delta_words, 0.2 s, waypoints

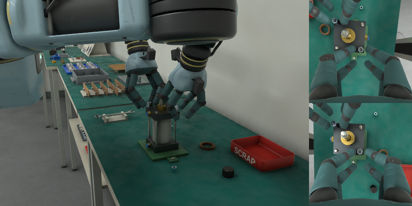R 61 236 711, -16 91 38, 92 0 40, 18, tips 18 -17 131, 19 17 131, -19 16 131, -19 -16 130. L -22 235 777, 15 93 -33, -91 0 -41, 18, tips 18 17 131, 19 -17 131, -19 -17 130, -19 17 131. Base. Camera 359, 0 29 96, 100 1 0

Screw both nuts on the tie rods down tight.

R right 8 up 1 away 9 tipaway 1 ccw 37 tipleft 1 open 1t500499500i500501500m500501501r500499501 L left 10 up 1 near 9 ccw 36 open 1t500501500i500500500m500499500r500501500 B500500500
